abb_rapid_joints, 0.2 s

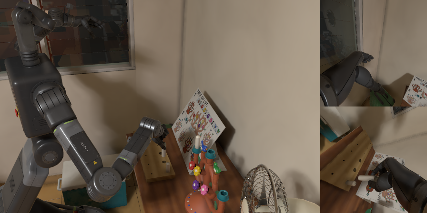R joints 14 52 -21 116 59 -57 -46, 444 -252 168, 44 -15 -88, 34 94 0, 8, tips 15 30 125, 16 60 126, 7 45 62, -10 42 56, -22 42 51. L joints 28 87 20 136 68 -79 95, 384 333 576, 65 -39 -66, -70 -64 -31, 96, tips 15 12 123, 21 -106 124, 4 -106 125, -13 -107 122, -28 -104 102. Torso joints 367. Base. Camera -118 -1155 971, 45 75 -49, 86 -51 1
T_ROB_R: MoveAbsJ [14.4,52.2,-21.1,116.0,59.2,-57.5,-46.3], vmax, fine, tool0;
T_ROB_R: g_MoveTo 7.7;
T_ROB_R: Set_thumb [15.1,29.8,124.6];
T_ROB_R: Set_index [16.2,59.9,125.7];
T_ROB_R: Set_middle [6.7,45.2,62.3];
T_ROB_R: Set_ring [-9.7,42.1,56.2];
T_ROB_R: Set_little [-21.9,41.8,51.0];
T_ROB_L: MoveAbsJ [28.0,86.7,19.6,136.0,68.3,-79.2,95.4], vmax, fine, tool0;
T_ROB_L: g_MoveTo 96.0;
T_ROB_L: Set_thumb [15.0,12.0,123.1];
T_ROB_L: Set_index [21.1,-105.6,124.2];
T_ROB_L: Set_middle [3.9,-106.2,125.3];
T_ROB_L: Set_ring [-12.6,-106.9,121.5];
T_ROB_L: Set_little [-28.1,-104.4,102.2];
Set_torso [366.7];
Set_base [0.0,0.0,0.0];

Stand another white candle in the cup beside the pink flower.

T_ROB_R: MoveAbsJ [8.3,60.0,-12.6,122.1,60.0,-57.6,-37.1], vmax, fine, tool0;
T_ROB_R: g_MoveTo 0.0;
T_ROB_R: Set_thumb [15.9,40.0,121.6];
T_ROB_R: Set_index [17.5,50.1,122.8];
T_ROB_R: Set_middle [6.7,45.2,62.2];
T_ROB_R: Set_ring [-10.6,41.9,55.8];
T_ROB_R: Set_little [-21.5,41.9,50.9];
T_ROB_L: MoveAbsJ [28.0,86.8,19.6,136.0,68.3,-79.2,95.5], vmax, fine, tool0;
Set_base [0.0,0.1,0.0];
